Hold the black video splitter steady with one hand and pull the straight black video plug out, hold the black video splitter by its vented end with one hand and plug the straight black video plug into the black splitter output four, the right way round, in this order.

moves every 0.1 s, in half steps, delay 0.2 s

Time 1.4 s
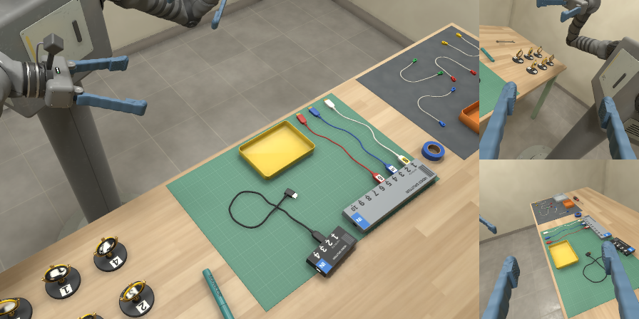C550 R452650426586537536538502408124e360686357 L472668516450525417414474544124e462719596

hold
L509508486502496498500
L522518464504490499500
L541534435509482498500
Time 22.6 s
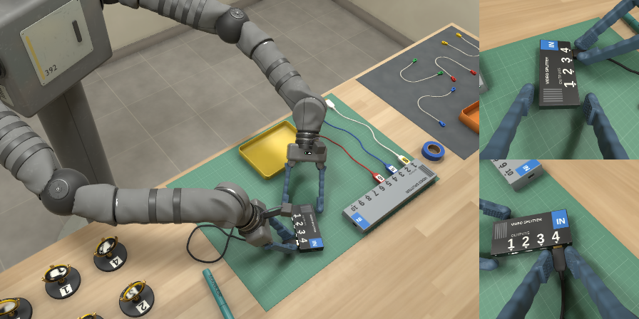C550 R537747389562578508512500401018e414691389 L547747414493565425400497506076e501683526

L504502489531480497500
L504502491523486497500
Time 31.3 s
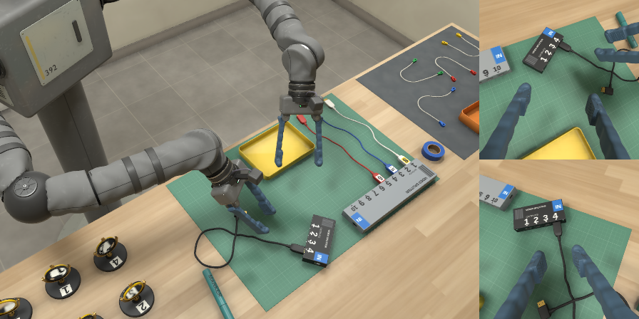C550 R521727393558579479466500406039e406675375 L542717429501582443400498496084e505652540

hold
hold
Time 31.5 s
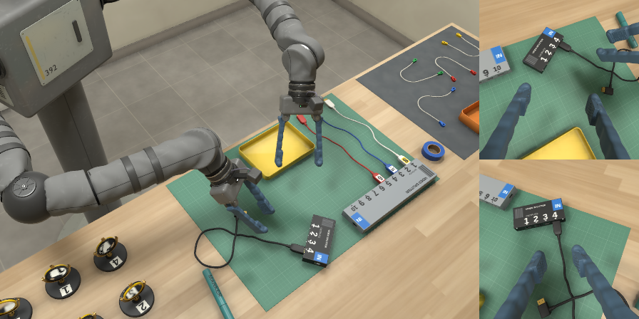C550 R521727393558579479466500406039e406675375 L542717429501582443400498496084e505652540

hold
hold
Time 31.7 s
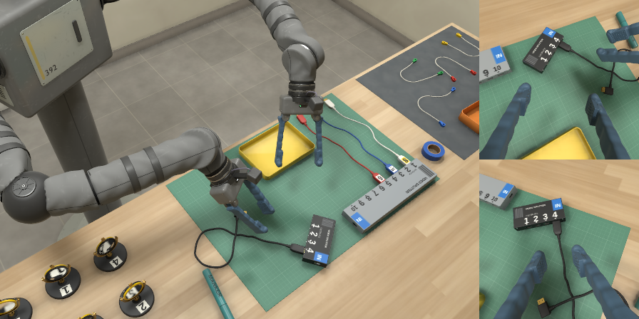C550 R521727393558579479466500406039e406675375 L542717429501582443400498496084e505652540

hold
hold
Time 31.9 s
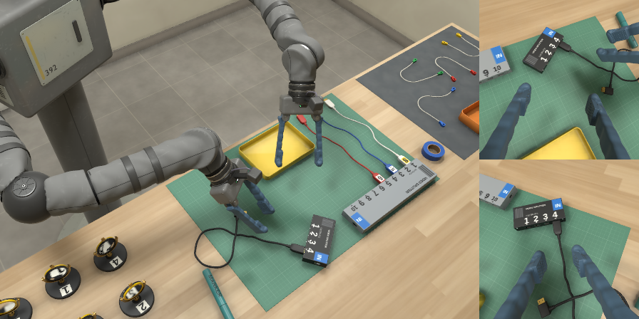C550 R521727393558579479466500406039e406675375 L542717429501582443400498496084e505652540

hold
hold
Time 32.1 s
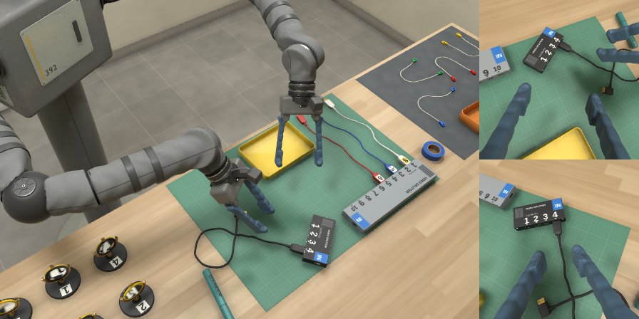C550 R521727393558579479466500406039e406675375 L542717429501582443400498496084e505652540

done
